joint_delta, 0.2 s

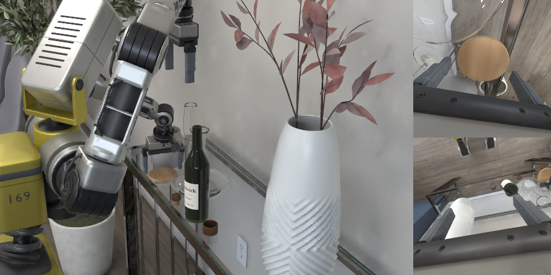R joints 158 2 -119 66 -21 104 -126, 341 2 1238, 0 0 -100, 0 100 0, 110. L joints 97 60 -124 83 -93 65 -73, 465 435 762, 2 17 -99, -99 13 0, 110. Torso joints 335. Camera -185 -1203 1627, 41 82 -39, 90 -44 1

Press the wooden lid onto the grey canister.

L481493499488497481500500
